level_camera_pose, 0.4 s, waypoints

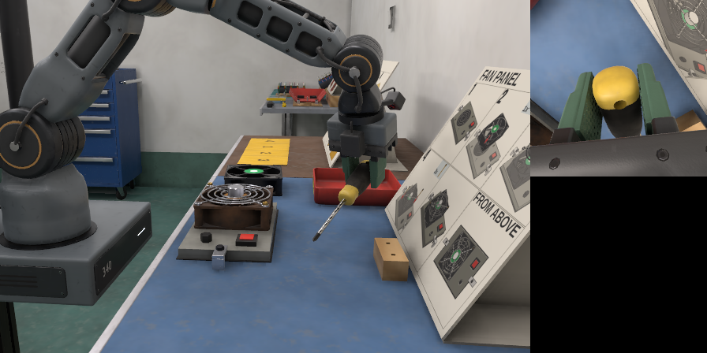R 166 197 780, 16 96 24, 83 0 -56, 33. Base. Camera 288, 0 25 97, 100 -1 0
R541549445516596524583500444033 B500500500

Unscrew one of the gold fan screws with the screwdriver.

R546539442542587525552500414030
